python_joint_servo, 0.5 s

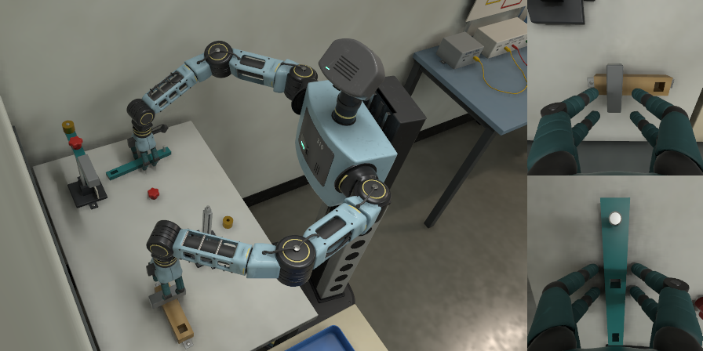R joints 89 46 -112 69 98 -69 -86, 557 -333 815, 0 0 -100, -31 95 0, 43, tips 19 -29 131, 19 29 131, -19 29 131, -19 -30 131. L joints 89 30 -93 63 -89 86 135, 593 203 912, 0 0 -100, -19 98 0, 43, tips 19 30 131, 19 -30 131, -19 -30 131, -19 30 131. Torso joints 669. Base. Camera 698 829 2125, -30 -58 -76, -94 33 12
right.servo_j([1.558, 0.799, -1.957, 1.208, 1.709, -1.196, -1.500])
right.gripper.move(0.043)
right.move_thumb(0.019, -0.029, 0.131)
right.move_index(0.019, 0.029, 0.131)
right.move_middle(-0.019, 0.029, 0.131)
right.move_ring(-0.019, -0.030, 0.131)
left.servo_j([1.557, 0.518, -1.628, 1.106, -1.556, 1.509, 2.354])
left.gripper.move(0.043)
left.move_thumb(0.019, 0.030, 0.131)
left.move_index(0.019, -0.030, 0.131)
left.move_middle(-0.019, -0.030, 0.131)
left.move_ring(-0.019, 0.030, 0.131)
torso.move(0.669)
base.move(0.000, 0.000, 0.000)

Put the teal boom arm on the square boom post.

right.servo_j([1.557, 0.799, -1.956, 1.207, 1.709, -1.195, -1.501])
right.gripper.move(0.008)
right.move_thumb(0.019, -0.004, 0.126)
right.move_index(0.019, -0.002, 0.122)
right.move_middle(-0.019, -0.003, 0.122)
right.move_ring(-0.019, 0.001, 0.123)
left.move_thumb(0.019, 0.029, 0.131)
base.move(0.000, 0.000, 0.001)
